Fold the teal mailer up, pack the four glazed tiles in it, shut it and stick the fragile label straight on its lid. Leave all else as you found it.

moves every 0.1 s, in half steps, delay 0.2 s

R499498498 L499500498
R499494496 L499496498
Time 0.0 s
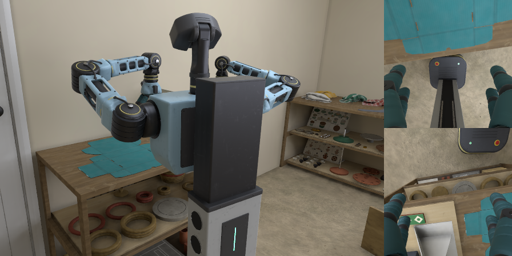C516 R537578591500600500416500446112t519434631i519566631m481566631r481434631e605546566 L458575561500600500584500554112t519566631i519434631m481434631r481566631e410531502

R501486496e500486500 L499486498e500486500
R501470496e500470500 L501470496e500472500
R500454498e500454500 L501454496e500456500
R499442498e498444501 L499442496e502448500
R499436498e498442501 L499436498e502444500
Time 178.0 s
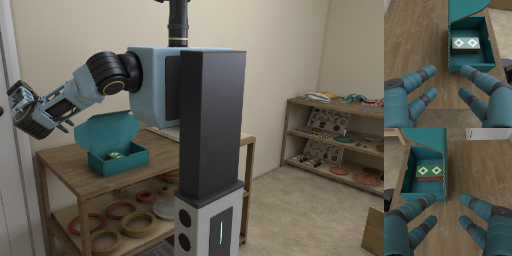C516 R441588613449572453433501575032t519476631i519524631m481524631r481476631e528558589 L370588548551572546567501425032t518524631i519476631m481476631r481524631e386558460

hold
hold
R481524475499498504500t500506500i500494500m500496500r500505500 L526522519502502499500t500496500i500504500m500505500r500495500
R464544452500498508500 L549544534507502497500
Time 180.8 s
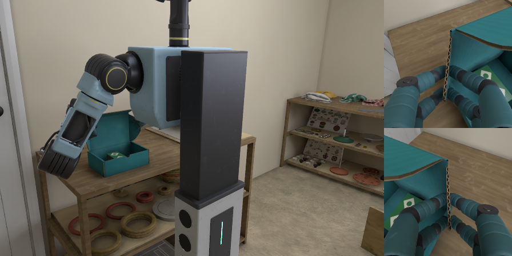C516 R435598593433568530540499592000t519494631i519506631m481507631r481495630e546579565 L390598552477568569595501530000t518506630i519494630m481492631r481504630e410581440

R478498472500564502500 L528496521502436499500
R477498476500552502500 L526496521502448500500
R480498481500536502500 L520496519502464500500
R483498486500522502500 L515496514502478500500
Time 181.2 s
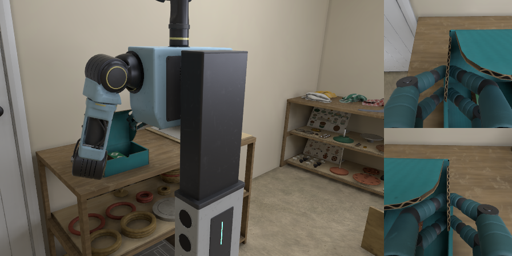C516 R432598589451567555575500567000t519495631i519507631m481507631r481495630e532587550 L394598555451568554574500567000t518506630i519494630m481492631r481504630e426588452

R490498489500510500500 Lt500473481i500539466m500542463r500463468
R494498490
hold
hold
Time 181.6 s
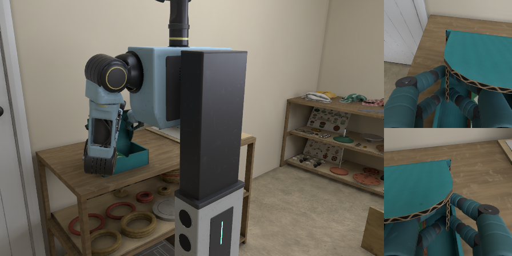C516 R431598588459567562583500555000t519495631i519507631m481506631r481494630e524589545 L396598557444568547564500577000t519505630i519493630m481493631r481505630e432589460

hold
R500498498500486500500t500516491i500475485m500476485r500522486 L500496500501514502500t500486492i500523486m500525485r500478486e479498485
R505500503502472500500t500499500i500499500m500501500r500501500e538494530 L493498496501530502500t499500500i500501500m500499500r500499500
R516500512502442500500t500498500i500502500m500502500r500498500 L482498488501560502500t500502500i500498500m500498500r500502500
R526502521502414500500t500496500i500504500m500504500r500496500 L474500478500588502500t500504500i500496500m500496500r500504500
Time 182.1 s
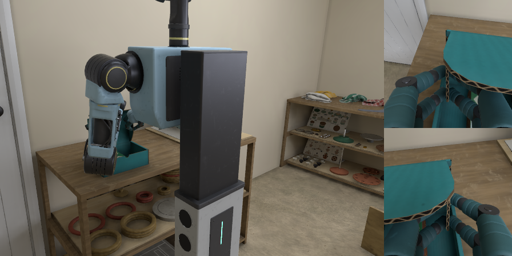C516 R431598588458567561583500556000t519495631i519508631m481506631r481494630e524588545 L396598557444568548565500576000t519505630i519492630m481493631r481505630e432589459

R534500529504394501500t500489500i500508499m500510500r500490500e635438614 L468498470503606505500t500511500i500491499m500490499r500511499e374446382
R542496530505386505500t500477500i500521498m500524499r500475499 L464494463507614504500t500522501i500478499m500477499r500524500
R557486528504386511500t500480500m500519500r500481500 L463486446514614503500i500479499m500482500r500520501
R572482527502390517500i500512499m500512500e605390586 L465482432518610500500i500488500r500513501
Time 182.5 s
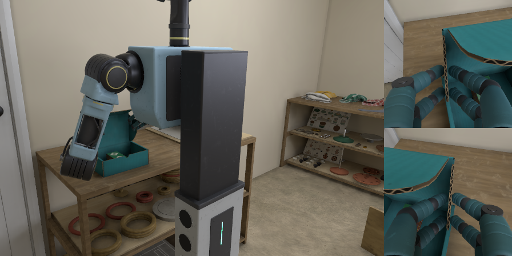C516 R434598590437567539552499585007t519491631i519514632m481512631r481489631e541584558 L393599554469567567591501541007t518510630i519487631m481488631r481510630e417585445

R568486533497392522500i500503500m500503500r500496500e549428555 L458486435522606495500i500497500m500496500
R551496543494392527500 L450496451525606491500m500499500r500501500
R519498558496392526500 L438498485524608493500i500502500
R491494572501394521500 L428494518520608501500
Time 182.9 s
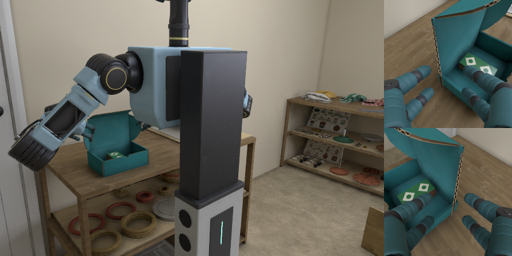C516 R444598594422562492488499599043t519471631i519530631m481529631r481471631e559567574 L389598545518562577597501476043t518529631i519469631m481471631r481529631e398568429

R461486569513402515500 L436486546516598510500
R438480553521416515500 L455482568516584520500
R433478523524438512500 L486480569513562522500
R440482494519460508500 L515482559510540519500
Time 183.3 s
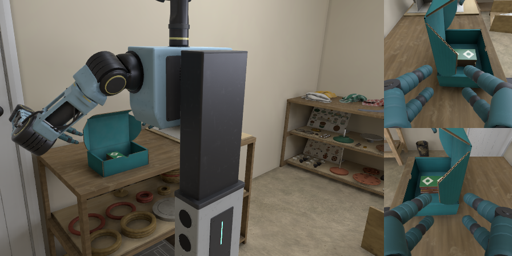C516 R444598604435553446433494574042t519471631i519529631m481529631r481471631e538565583 L377598545562553558565507425042t518529631i519471631m481471631r481529631e390565452

R458488470514480503500 L534488539
R473492457506492501500 L544492521503508507500
R482496455 L547496511
R485498458 L545498509
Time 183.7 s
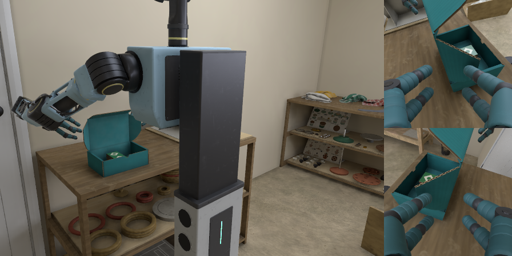C516 R435596607448556435416483552042t519471631i519529631m481529631r481471631e516558587 L376596555571556543541518410042t518529631i519471631m481471631r481529631e389555475

R486500464 L539500509
R487500470t500501501 L533500510
R492502473505500505500 L526502504503500503500
R502506474512500511500 L524508493510500509500
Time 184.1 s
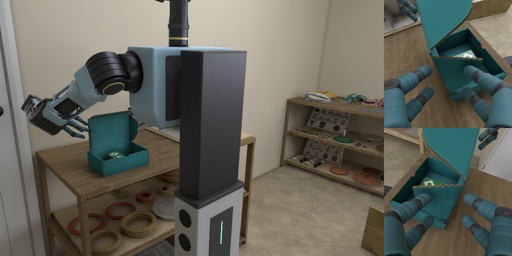C516 R431595599450557435415482550042t519470631i519529631m481529631r481471631e518561585 L385595558571557542538519410042t518529631i519471631m481471631r481529631e390559472

R514514475519500517500t499501500 L523512483519500517500
R521516474526500522500 L524516475526500522500
R525518471528500527500 L525518471531500526500t501500500
R526520469534500531500 L528520470534500529500
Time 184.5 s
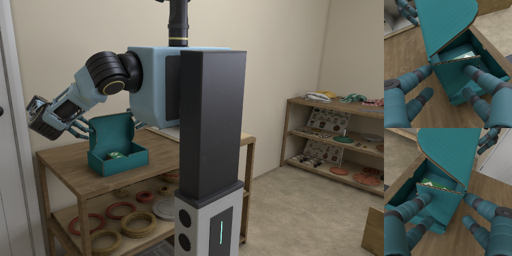C516 R430596595448558437416477549042t519471632i519529631m481529631r481471631e522564584 L388596558569558544538523410042t518529631i519471631m481471631r481529631e391563468

R528524468535500533500 L528524470538500532500
R528526470537500533500e579520471 L528526470539500534500
R525528471537500533500t501500500 L527530472539500534500
R525530473537500533500i500498500 L525532473537500533500i500502501
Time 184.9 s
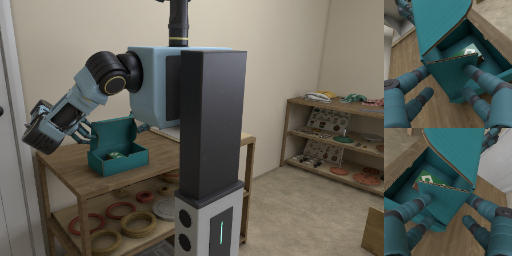C516 R434600590437559450422452541042t518471631i519530631m481529631r481471631e536569579 L392600554558559556531548418043t519529631i519470631m481471631r481529631e394569453

R522534474537500533500 L522534474538500532500
R520536476537500533500 L522536476537500533500t499499501
R518536477537500533500t500500499 L519536480537500533500t499499500i500503500
R515536481535500533500i500497499 L516536483536500531500t499499500i500504499
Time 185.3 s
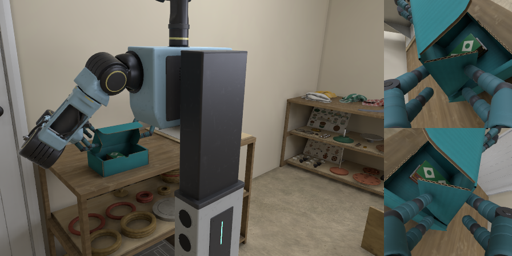C516 R438605586425555463434430527043t519471631i519530631m481529631r481471631e549572573 L396605549546555570519570432044t519530631i519469632m481471631r481529631e400573440

R511528486527500525500 L511530488527500523500
R506518493515500514500 L506518493517500514500t500499500
hold
Ri500497500 L502502499i500504499
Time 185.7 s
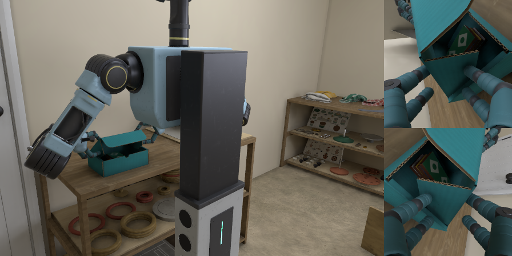C516 R441611583416547474449414511043t519471631i519530631m481529631r481471631e556575565 L399611546537547580504585448043t518529631i519470632m481471631r481529631e407577432

hold
R500498498t500501501i500497500
hold
R511492507
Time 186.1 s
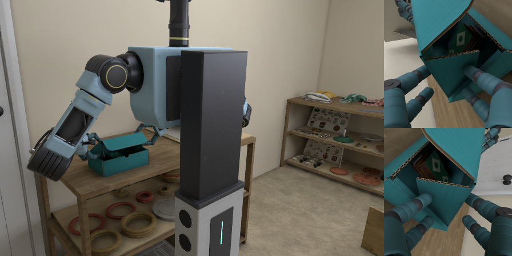C516 R441612583415545475451413509042t519470630i519529631m481529631r481471631e556576564 L399612546536545582502587451042t518529631i519471631m481471631r481529631e408577431

R526480522
R538446523516492493500 L500496500495504505500t501498500
R541400510541480483500i500501500 L498492500487508513500
R521378474566466472500 L496488499478514524500
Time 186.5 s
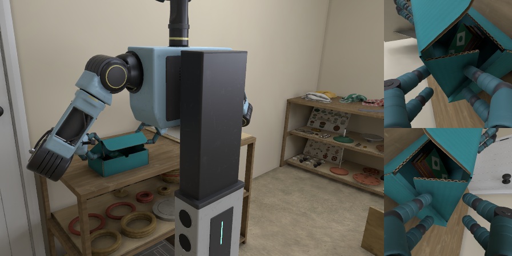C516 R443610585415546475451413508040t519471631i519527631m481529631r481471631e557575564 L399612546536545582502587451042t518529631i519470631m481471631r481529631e408577431

R492384438582456464500i500502500 L494488499472518530500t500499499
R460416408592452460500 L492486498469520534500i500504500
R435448392598452459500 L490486498469520534500
R423472381597452461500 L492488498475518529500t500501500
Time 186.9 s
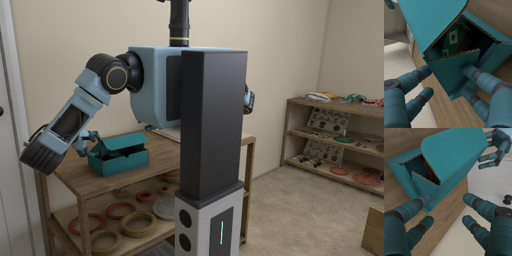C516 R446592580429568481440428465041t519471631i519528631m481529631r481471631e561564575 L398610546535560572486579441041t519528631i519471631m481471631r481529631e403574433

R423488375597452461500 L494490499482512523500
R454514372582460468500 L496494499489508514500
R499548374556474478500
R533570388532484487500
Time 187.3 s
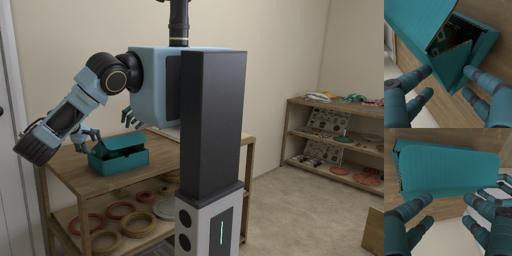C516 R433589561450586509446477419041t519472631i519529631m481529631r481471631e532567582 L397609546530575559468566432042t519528631i519471631m481471631r481529631e397570438

R546570408516492493500 Li500504499
R537552439509494496500
R520528468
hold
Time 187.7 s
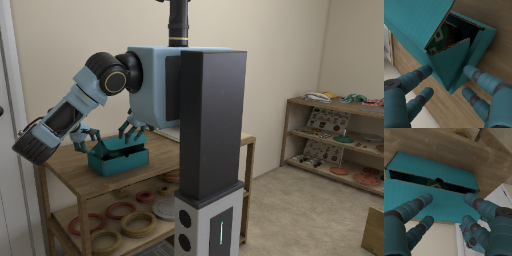C516 R437599543455586523453499412041t519471631i519529631m481529631r481471631e520571576 L397609546529576558466565432041t519529631i519471631m481471631r481529631e396570439

R503502497
hold
Li500503500
hold
Li500502500
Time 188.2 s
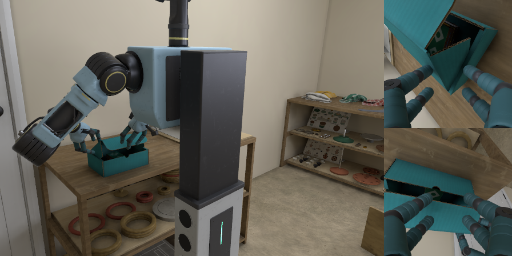C516 R439602540455586523454500411041t519471631i519529631m481529631r481471631e520573575 L397609546529576558466565432040t519529631i519472631m481471631r481529631e396570439

R504500501
hold
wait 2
R500502500
R494522509
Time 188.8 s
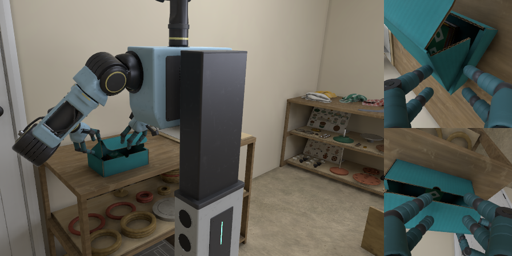C516 R439602540455587523454500411041t519471631i519529631m481529631r481471631e520573575 L397609546529576558466565432041t519529631i519471631m481471631r481529631e396570439

R488542516 Li500502499
R487548522 L504500501
R487542520
R487534520 Li500501500
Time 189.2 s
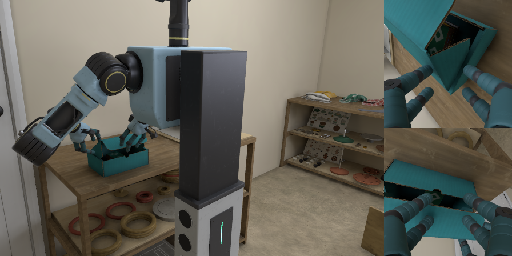C516 R438605541456587523454500411041t519471631i519529631m481529631r481471631e521573575 L397609546529576558466565432041t519529631i519471631m481471631r481529631e396570439

R485530521
R485526521r500499501 Li500499501
R485520519 L502502499502500500500
R490518514 L505506497503500503500i500499500
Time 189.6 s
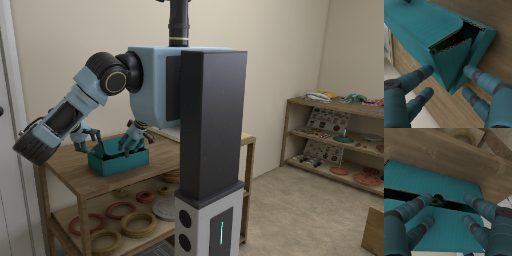C516 R435612545456587523454500411041t519471631i519529631m481529631r481472630e522573575 L397609546529576557466565432040t519529631i519472631m481471631r481529631e396570439

R494516507r500497501 L508510494505500505500
R500516502 L508514492507500506500
R502514499r500496501 L511516490507500506500
R505512497r500496501 L511518490507500506500
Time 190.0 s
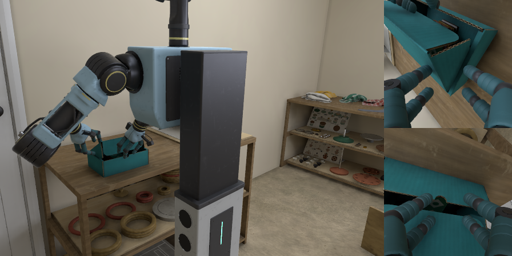C516 R433615547456587523454500411041t519471631i519529631m481529631r481473631e522573575 L397610545528576559465565433042t519529631i519470631m481471631r481529631e397570438

R508510494 L511520490506500508500
R516502485r500496501 L511524490508500508500
R525494481498502500500r500496501 L510524492508500508500i500504500
R541494491496506493500 L510526492508500508500
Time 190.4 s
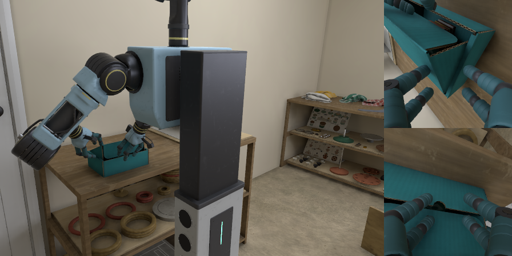C516 R433618547456587523454500411041t519471631i519529631m481529631r481472631e523574574 L398613544525574563463567436044t519529631i519468631m481471631r481529631e398571435

R559496510489512485500 L510526492508500510500i500505500
R582498528483518477500r500500499 L510528494508500510500
R601500540478522472500r500502499 L508528494508500510500i500505500
R615500546477526468500 L507528496508500508500i500505500
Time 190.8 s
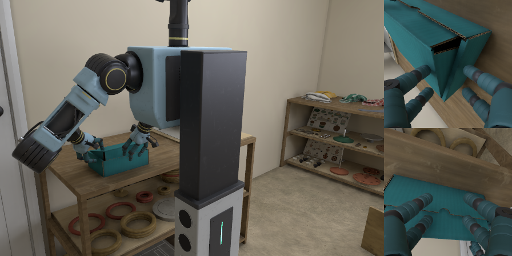C516 R439617545459589522451499413041t519471631i519529631m481529631r481469632e526574575 L399617543522572566460569439043t519529631i519469631m481471631r481529631e400571432

R620500549475526465500 L505528495508500508500
R620502547473528465500 L505526497508500508500
R617502546475526465500 L503524497508500508500i500504500
R601500540478524470500 L502520499506500508500
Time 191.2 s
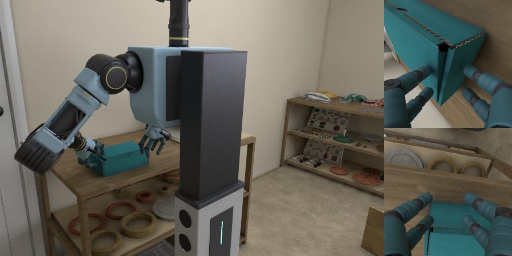C516 R461617554480597512437497422041t519471631i519529631m481529631r481470631e539570579 L400622543518569570457570443041t519529631i519471631m481471631r481529631e402572429

R581500531483518475500 L500516498505500505500
R551500518489512485500 L500512498
R524500510 L500508498i500505499
L500492498i500507499
